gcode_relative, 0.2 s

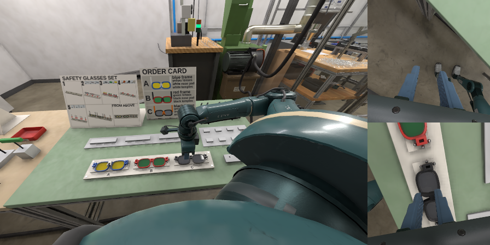R 322 -255 67, 1 2 -100, 82 -57 0, 21. L 461 324 131, 0 0 -100, -9 -100 0, 32. Base. Head -40 42. Camera 94 -53 525, 57 -47 -67, -64 -77 0

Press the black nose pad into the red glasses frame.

T1 G91 G1 X26.9 Y36.0 Z0.1 A0.0 B0.0 C0.0 S11.0
